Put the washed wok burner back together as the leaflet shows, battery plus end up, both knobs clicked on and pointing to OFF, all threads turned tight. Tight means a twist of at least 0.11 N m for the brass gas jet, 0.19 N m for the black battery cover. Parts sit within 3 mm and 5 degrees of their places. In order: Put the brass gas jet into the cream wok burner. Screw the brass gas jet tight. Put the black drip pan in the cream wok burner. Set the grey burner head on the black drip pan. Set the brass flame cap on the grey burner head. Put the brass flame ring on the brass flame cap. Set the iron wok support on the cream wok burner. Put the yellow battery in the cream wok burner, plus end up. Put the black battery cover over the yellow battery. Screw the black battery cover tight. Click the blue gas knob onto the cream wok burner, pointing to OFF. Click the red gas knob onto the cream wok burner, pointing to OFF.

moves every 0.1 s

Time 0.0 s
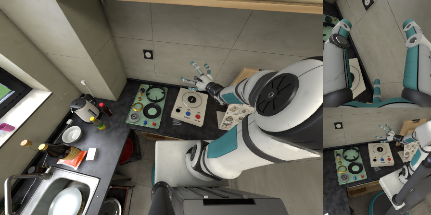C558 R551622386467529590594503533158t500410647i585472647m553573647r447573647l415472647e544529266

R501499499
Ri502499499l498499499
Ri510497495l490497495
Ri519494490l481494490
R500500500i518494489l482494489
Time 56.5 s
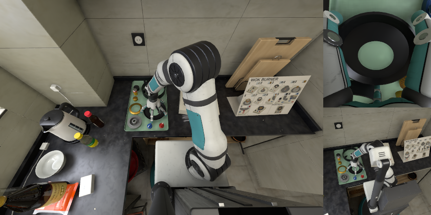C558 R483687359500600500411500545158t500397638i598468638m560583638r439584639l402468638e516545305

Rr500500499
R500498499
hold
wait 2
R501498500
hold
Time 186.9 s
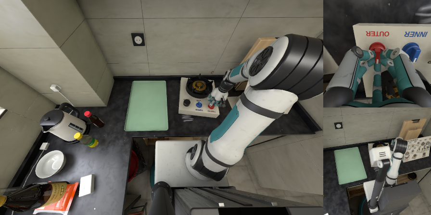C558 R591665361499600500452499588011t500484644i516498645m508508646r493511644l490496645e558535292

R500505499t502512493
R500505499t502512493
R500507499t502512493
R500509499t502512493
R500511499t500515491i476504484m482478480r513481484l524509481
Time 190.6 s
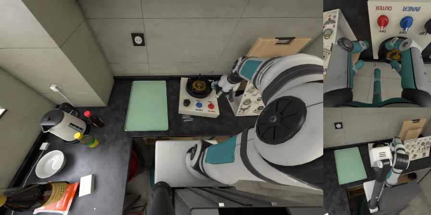C558 R591629361517593533450480584069t500457647i541487647m525534646r475535647l459487647e540529257

done
